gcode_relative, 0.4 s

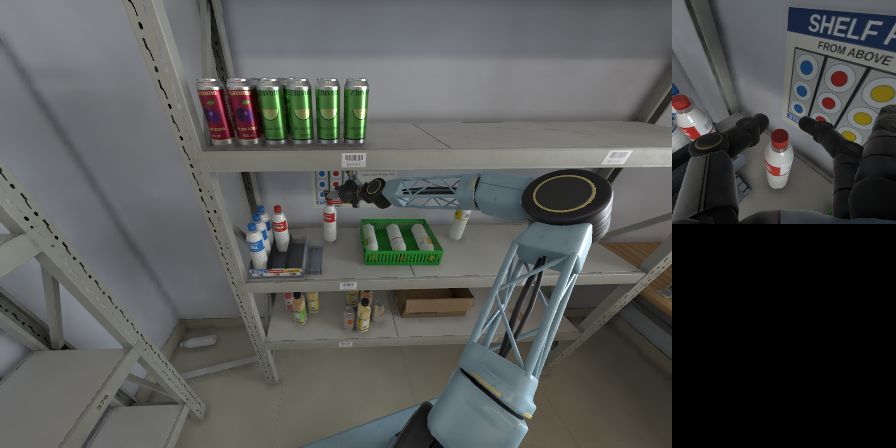R 917 -53 1206, 87 39 -31, 41 -91 1, 40, tips 0 -32 175, 30 123 159, 0 31 178, -30 122 160. Base. Head -15 34. Camera 25 180 1651, 80 -22 -56, -27 -96 0

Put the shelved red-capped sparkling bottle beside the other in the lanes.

G91 G1 X1.1 Y0.7 Z-4.4 A0.2 B-0.3 C0.0 S39.7
